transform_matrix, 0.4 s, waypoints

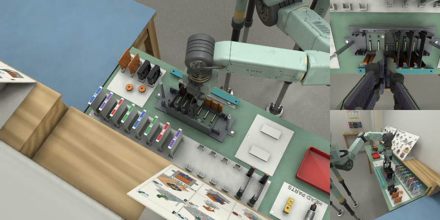R 598 -124 156, 0 0 -100, -14 -99 0, 1. Base. Camera 1029 35 1146, -33 -22 -92, -39 92 -9
matrix: 0.990 -0.142 -0.002 0.598 -0.142 -0.990 0.002 -0.124 -0.002 -0.002 -1.000 0.156; gripper: 0.001
base: 0.000 0.000 0.000

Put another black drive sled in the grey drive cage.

matrix: 0.990 -0.142 0.007 0.599 -0.142 -0.990 0.000 -0.124 0.007 -0.001 -1.000 0.147; gripper: 0.000
